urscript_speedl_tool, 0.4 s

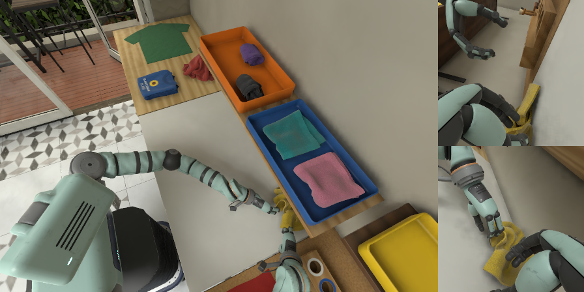R 240 811 80, 8 99 13, 37 -16 92, 44, tips 13 11 105, 18 67 105, 3 68 105. L 235 882 212, 65 75 12, -65 47 60, 19, tips 13 -24 104, 18 -55 105, 3 -56 105. Base. Camera 1696, 1 86 51, 100 -1 0

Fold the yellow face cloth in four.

speedl(in_tool([0.000, 0.000, 0.000, 0.00, 0.00, 0.00]), a=5) # right
rq_move(117) # right
set_thumb([0.000, 0.000, 0.000]) # right
set_index([0.000, 0.000, 0.000]) # right
set_middle([0.000, 0.000, 0.000]) # right
speedl(in_tool([-0.023, -0.018, 0.032, 0.00, -0.01, 0.01]), a=5) # left
rq_move(200) # left
set_thumb([0.000, 0.003, 0.000]) # left
set_index([0.000, -0.001, 0.000]) # left
set_middle([0.000, 0.005, -0.001]) # left
set_base([0.000, 0.000, 0.000])
